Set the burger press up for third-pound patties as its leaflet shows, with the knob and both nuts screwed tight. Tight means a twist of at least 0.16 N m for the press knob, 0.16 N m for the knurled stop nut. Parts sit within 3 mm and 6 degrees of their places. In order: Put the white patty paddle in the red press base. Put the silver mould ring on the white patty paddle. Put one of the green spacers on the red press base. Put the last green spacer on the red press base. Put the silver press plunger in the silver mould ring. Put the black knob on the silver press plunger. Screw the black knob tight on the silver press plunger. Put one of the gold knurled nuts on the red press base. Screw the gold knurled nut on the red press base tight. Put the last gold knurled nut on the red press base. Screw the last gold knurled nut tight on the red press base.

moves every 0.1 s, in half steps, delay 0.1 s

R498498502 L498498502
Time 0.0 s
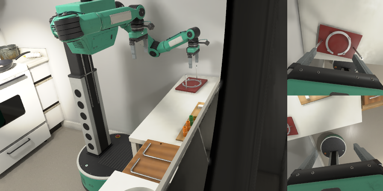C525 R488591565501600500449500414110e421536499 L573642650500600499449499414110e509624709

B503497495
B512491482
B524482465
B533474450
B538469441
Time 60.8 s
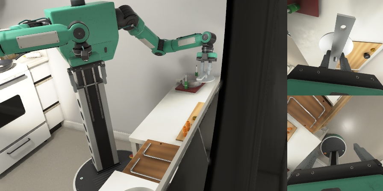C525 R439591471500600500412500452110e348536448 L579640597482591463584495447028e516611669

L487504628502504502500e456456562
L479510624503504503500e449460557
L468518622503502503500e442476543
L459524614501502504500e436488533
L457526595501502504500
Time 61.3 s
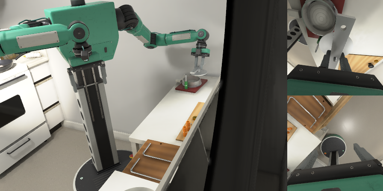C525 R439591471500600500412500452110e348536448 L575643631479591465583498444028e502601685

L462522574
L473516551503500503500
L481508531
L489502512
hold
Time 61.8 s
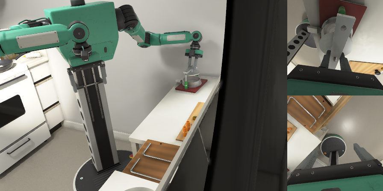C525 R439591471500600500412500452110e348536448 L568649646477591467583501444028e491600690

L498496502
hold
L498496502
L498500502
L498504502498502500500
L496506501
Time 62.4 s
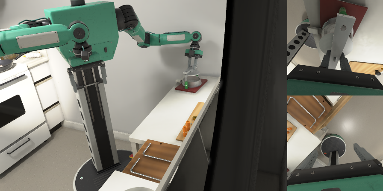C525 R439591471500600500412500452110e348536448 L568649646477591467583501444028e490600690

L496506499
L498506500
L498506502
L498506502
L498506502
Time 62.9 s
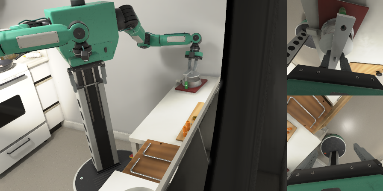C525 R439591471500600500412500452110e348536448 L567652646477591466582500443028e490601689

L498508502
L498506502
hold
hold
hold
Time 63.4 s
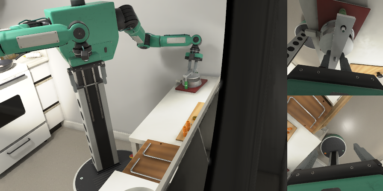C525 R439591471500600500412500452110e348536448 L568655646477591466582500443028e490601689

hold
hold
L496494499
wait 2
L498514502
L498532502
L498534502
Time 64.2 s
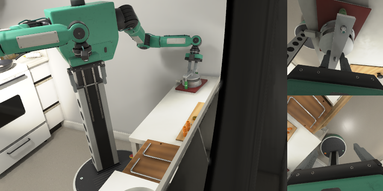C525 R439591471500600500412500452110e348536448 L567657646477591466582500443028e490602688

L498530502
L496522501500500498500
L496512501
L498504502
L498498502
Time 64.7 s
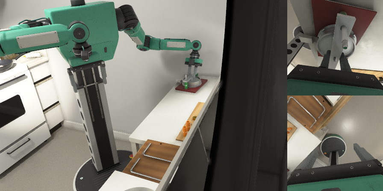C525 R439591471500600500412500452110e348536448 L567664646477591466582500443028e490604687

hold
hold
L498500502500500500522
hold
hold
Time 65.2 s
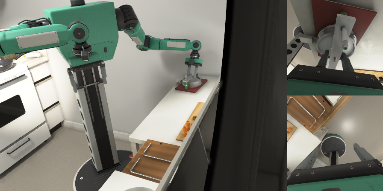C525 R439591470500600500412500452110e348536448 L567664646477591466582500443038e490604687

L498498500
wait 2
L498476498
L500454492500498498500
L506438471504496493500
L516432446505494487500
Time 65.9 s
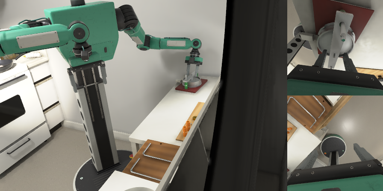C525 R439591471500600500412500452110e348536448 L568660645478592466583499444050e490603687

L526446418506490481500
L533466395507488477515
L535486387507488479500
L537498385506488483500e555522465
L537506385503488484500e562520458
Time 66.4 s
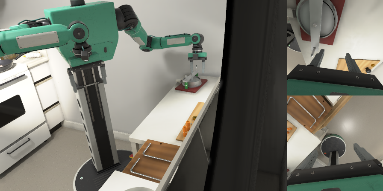C525 R439591470500600500412500452110e348536448 L575649622496596471586489451065e496607683

L535510387503490486500e563522452
L535514387501490486500e565524444
L535516387501490488500
L535520387501490488500
L534522389501490488500
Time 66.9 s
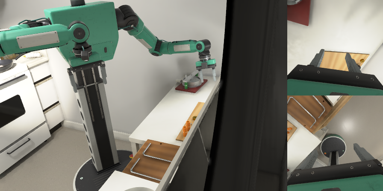C525 R439591471500600500412500452110e348536448 L585652590511596475589479460065e514612669

L536522389501488488500
L536522389501488486500
L538522390501490486500e546522408
L540522390501490488500e542520401
L541520394501490488500e533522395
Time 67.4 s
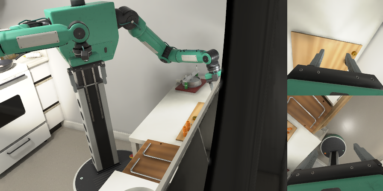C525 R439591470500600499412500452110e348536448 L596659559525594478590469469065e528619647

L540520398501490488500e525520395
L535516411500492490500
L527510430500494492500
L518508455499496496500
L509504475498498498500
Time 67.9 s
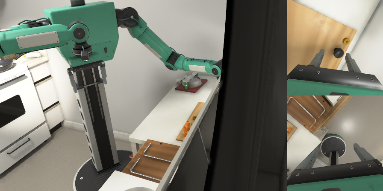C525 R439591470500600500412500452110e348536448 L607663534535592482589461476065e535623621

L503502488
hold
L498498502
hold
hold
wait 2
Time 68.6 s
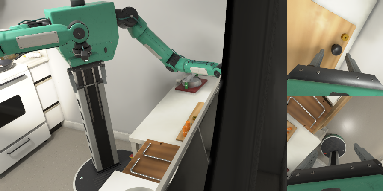C525 R439591470500600500412500452110e348536448 L608664530536591481589460477065e535624617

L498498502
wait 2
L509516496502498502500
L521532490505498507500
L523538487512500521500
L521534488517500534500
L510522494520500539500
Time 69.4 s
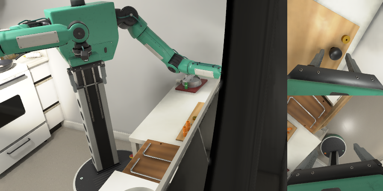C525 R439591471500600500412500452110e348536448 L613672528525596487593472476065e537622609

L496508501519500537500
L491502504513500525500
L493502505507500514460
L495502503505500507460
L498498502502500502460
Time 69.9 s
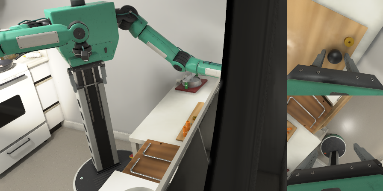C525 R439591471500600500412500452110e348536448 L613675528501600500596499474046e544614592

L498498502500500500490
L498496502498500498490
L495490503496500491490
L493484505493500484500
L481486510491500478500e482526557
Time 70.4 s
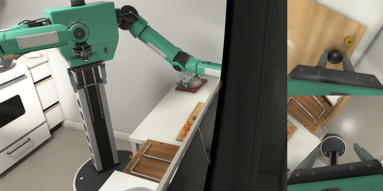C525 R439591470500600500412500452110e348536448 L613674528504600498596495474040e544615594

L468490516487500475500e471532576
L457490519488500479500e468532575
L454488523491500484500e470526565
L461488518494500490500e478516544
L475486511495500495500
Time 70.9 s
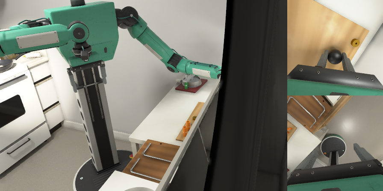C525 R439591471500600500412500452110e348536448 L603672533523597489594475475040e536623613

L489490506
hold
hold
hold
L490486516500498500500
L484474537502496502500
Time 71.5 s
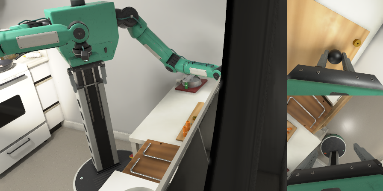C525 R439591470500600500412500452110e348536448 L601670534524596488593473476040e534624617

L473468568503494507500
L464466592502490511500
L460466608502488511500e481488586
L462466612504488511500e479482590
L465468615504488511500
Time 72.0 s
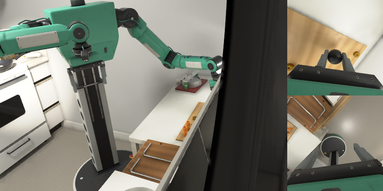C525 R439591471500600500412500452110e348536448 L594663553519598490596479482040e531623635

L467468616504488511500
L467468616502488509500
L467468616502488509500
L467470618502486509500e450484569
L469472616503486507500e449482565
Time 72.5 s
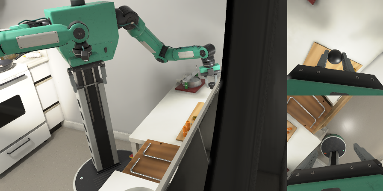C525 R439591470500600500412500452110e348536448 L586654584512599494599488493040e519619657

L468476618505486507500e442486559
L468480618505486507500e439486554
L466488622503486507500e433484553
L464496619503486507500e437460566
L463504617503486507500e437456564
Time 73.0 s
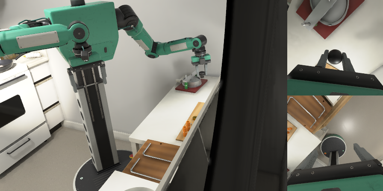C525 R439591470500600500412500452110e348536448 L578649616506600497600494505040e502615674

L464508611503486507500e437470546
L468514593503488505500
L472514572503492505500
L481510549503494503500
L487504530502496500500
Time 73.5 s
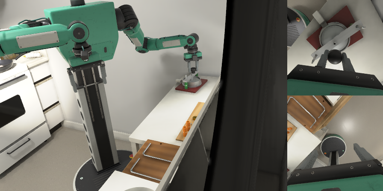C525 R439591471501600500412500452110e348536448 L569652643501600499599499516040e486607685

L493502515
hold
hold
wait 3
L498500502
L495504503500500502500
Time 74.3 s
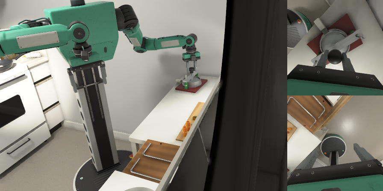C525 R439591471500600500412500452110e348536448 L568653647501600500598499518040e483607686

L495508503
L498510502
L498510502
L498508502
L498506500
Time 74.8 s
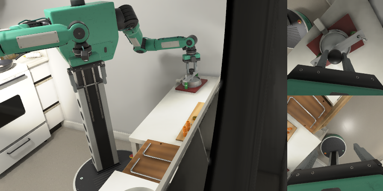C525 R439591471500600500412500452110e348536448 L568656647499600500598501518040e483608685

hold
hold
hold
L498498502500546500500
L498500502500594500500
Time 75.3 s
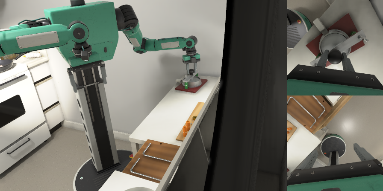C525 R439591470500600500412500452110e348536448 L568656647500600500599500514040e483608685

L498500502498610500500e508470520
L498500502498610502500e502498502
L498500502500610502500e501506496
L496498501500610500500e502498500
L496498501500612500500e502498500
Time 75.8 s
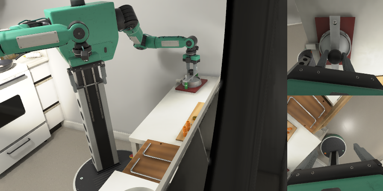C525 R439591470500600500412500452110e348536448 L568656647500600500563500422040e485602689

L498500502500612502500e502502498
L498500502500610502500e503504497
L498500502500610500500e504496501
L497500503500610500500e502498500
L497500503500612502500e502502498
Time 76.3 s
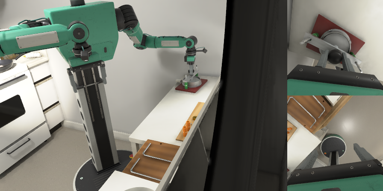C525 R439591470500600500412500452110e348536448 L568657647500600499474499404040e484602689

L497500503500610502500e502504498
L497500503500612502500e503496503
L497500503500610502500e502498500
L497500503500610502500e500502498
L497500503500610502500e500504498
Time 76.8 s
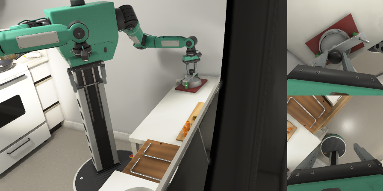C525 R439591470501600500412500452110e348536448 L568657647500600500401500486040e485602689

L497500503500610502500e503496503
L497500503500610502500e504498501
L499500504500612500500e500502498
L499500504500612500500e501504496
L499500504500612500500e507486508
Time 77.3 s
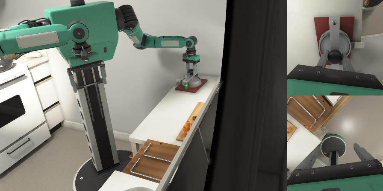C525 R439591470501600500412500452110e348536448 L568657647500600500438500579040e485602689

L500500502500610500500e508484510
L500500502500604500514e508482510
L500500502500564500511
L500500502500522500500
hold
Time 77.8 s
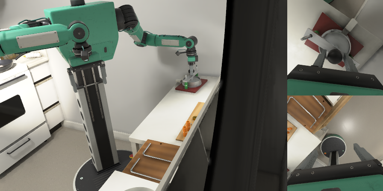C525 R439591471500600500412500452110e348536448 L568657647499600500515500599051e486598692

L498496500500492498500
L496496501500450498500
L498498502500404500500e483558466
L498498500500386500500
L498498500502382498500e485570448
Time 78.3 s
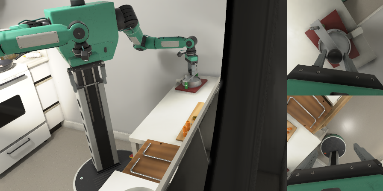C525 R439591471500600500412500452110e348536448 L568657647500600499467500595051e484604688

L498498500502382498500
L498498500500382500500e492552453
L498498502500382500500e497526475
L498498502502382500500e500504498
L498500502502382498500e502498502
